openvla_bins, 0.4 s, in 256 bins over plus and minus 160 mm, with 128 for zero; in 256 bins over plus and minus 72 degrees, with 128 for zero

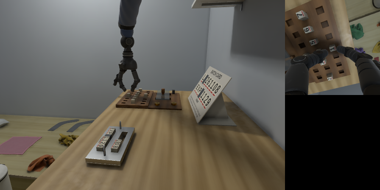R -80 -42 1077, 1 96 27, -86 -13 50, 71, tips 0 -24 177, 15 21 178, -15 118 160. Base. Camera 1122, -1 -96 -27

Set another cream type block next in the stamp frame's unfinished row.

128 135 130 128 128 128 119 128 128 128 128 128 128 128 128 128 128 128 128
